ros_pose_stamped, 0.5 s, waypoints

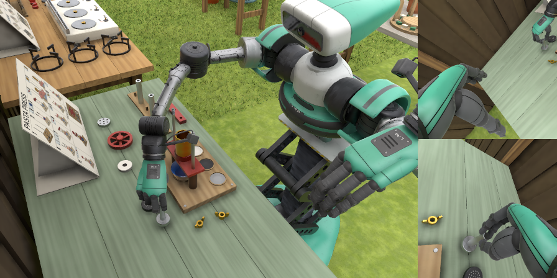R 648 37 855, 0 0 -100, 50 86 0, 7, tips 15 33 124, 24 55 125, 6 55 125, -10 40 59, -22 40 54. L 460 398 1185, 0 0 -100, -95 30 0, 96, tips 15 12 123, 21 -106 124, 4 -106 125, -13 -107 122, -28 -104 102. Base. Camera 836 561 1592, -40 -63 -67, -86 51 3
right_pose: {position: {x: 0.6482, y: 0.0371, z: 0.8552}, orientation: {x: 0.260, y: 0.966, z: 0.001, w: 0.001}}
right_gripper: {position: 0.0072}
right_thumb: {thumb_x: 0.0150, thumb_y: 0.0332, thumb_z: 0.1237}
right_index: {index_x: 0.0241, index_y: 0.0555, index_z: 0.1253}
right_middle: {middle_x: 0.0058, middle_y: 0.0552, middle_z: 0.1246}
right_ring: {ring_x: -0.0101, ring_y: 0.0399, ring_z: 0.0593}
right_little: {little_x: -0.0215, little_y: 0.0399, little_z: 0.0536}
left_pose: {position: {x: 0.4597, y: 0.3979, z: 1.1847}, orientation: {x: 0.591, y: -0.807, z: 0.001, w: 0.001}}
left_gripper: {position: 0.0960}
left_thumb: {thumb_x: 0.0151, thumb_y: 0.0120, thumb_z: 0.1231}
left_index: {index_x: 0.0211, index_y: -0.1057, index_z: 0.1242}
left_middle: {middle_x: 0.0040, middle_y: -0.1062, middle_z: 0.1253}
left_ring: {ring_x: -0.0125, ring_y: -0.1069, ring_z: 0.1215}
left_little: {little_x: -0.0281, little_y: -0.1044, little_z: 0.1022}
base: {forward: 0.0000, left: 0.0000, turn_left: 0.000}

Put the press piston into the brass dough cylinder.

right_pose: {position: {x: 0.6257, y: 0.0156, z: 0.9690}, orientation: {x: 0.260, y: 0.966, z: 0.000, w: 0.000}}
right_gripper: {position: 0.0000}
right_thumb: {thumb_x: 0.0170, thumb_y: 0.0482, thumb_z: 0.1187}
right_index: {index_x: 0.0221, index_y: 0.0470, index_z: 0.1218}
right_middle: {middle_x: 0.0058, middle_y: 0.0497, middle_z: 0.1221}
right_ring: {ring_x: -0.0100, ring_y: 0.0412, ring_z: 0.0565}
right_little: {little_x: -0.0214, little_y: 0.0409, little_z: 0.0519}
left_pose: {position: {x: 0.4588, y: 0.3978, z: 1.1852}, orientation: {x: 0.591, y: -0.807, z: 0.001, w: 0.001}}
base: {forward: -0.0001, left: -0.0001, turn_left: 0.000}
